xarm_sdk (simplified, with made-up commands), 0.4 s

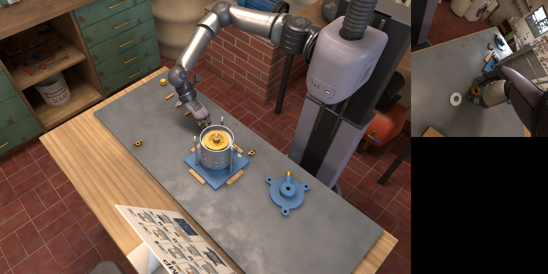R 401 -271 887, 0 0 -100, -1 100 0, 17, tips 13 23 104, 20 53 105, 5 54 105, -8 34 49. Base. Camera 883 305 1755, -41 -47 -78, -73 68 -3
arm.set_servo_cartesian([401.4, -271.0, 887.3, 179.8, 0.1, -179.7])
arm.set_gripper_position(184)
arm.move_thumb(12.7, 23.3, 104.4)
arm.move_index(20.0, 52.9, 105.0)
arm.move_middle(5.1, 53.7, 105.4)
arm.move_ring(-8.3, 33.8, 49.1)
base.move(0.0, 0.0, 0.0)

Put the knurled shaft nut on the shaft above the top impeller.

arm.set_servo_cartesian([402.8, -269.3, 917.1, 179.7, 0.0, -178.2])
arm.set_gripper_position(25)
arm.move_thumb(13.7, 35.9, 101.1)
arm.move_index(19.0, 47.0, 103.1)
arm.move_middle(4.9, 46.8, 103.0)
arm.move_ring(-8.3, 34.8, 47.6)
base.move(-0.1, 0.1, 0.0)
